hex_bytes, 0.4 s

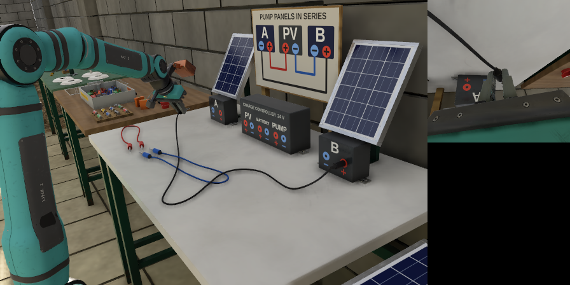R -162 383 1393, 30 82 49, -85 0 52, 14. Camera 459, -3 35 93, 100 10 0

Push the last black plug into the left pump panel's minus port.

72779E8A9A19808AFDFFF
